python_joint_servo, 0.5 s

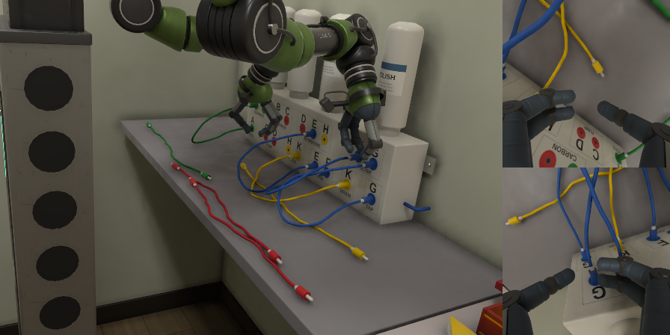R joints -25 3 89 -35 -108 -56, 464 -119 143, 14 1 -99, 22 98 4, 26, tips 0 -22 129, 12 21 130, -12 21 131. L joints -10 -4 89 -28 -108 -44, 408 218 92, 12 0 -99, -61 79 -7, 26, tips 0 22 129, 12 -21 130, -12 -21 131. Torso joints 821. Base. Camera -192 -847 436, 46 82 -34, 88 -46 9
right.servo_j([-0.430, 0.054, 1.559, -0.617, -1.890, -0.986])
right.gripper.move(0.026)
right.move_thumb(0.000, -0.022, 0.129)
right.move_index(0.012, 0.021, 0.130)
right.move_middle(-0.012, 0.021, 0.131)
left.servo_j([-0.171, -0.075, 1.561, -0.494, -1.886, -0.768])
left.gripper.move(0.026)
left.move_thumb(0.000, 0.022, 0.129)
left.move_index(0.012, -0.021, 0.130)
left.move_middle(-0.012, -0.021, 0.131)
torso.move(0.821)
base.move(0.000, 0.000, 0.000)

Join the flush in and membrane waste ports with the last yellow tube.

right.servo_j([-0.338, -0.072, 1.726, -0.462, -1.946, -0.699])
right.move_index(0.012, 0.020, 0.130)
right.move_middle(-0.012, 0.021, 0.130)
left.servo_j([-0.159, -0.094, 1.576, -0.405, -1.914, -0.605])
left.gripper.move(0.027)
left.move_thumb(0.000, 0.023, 0.129)
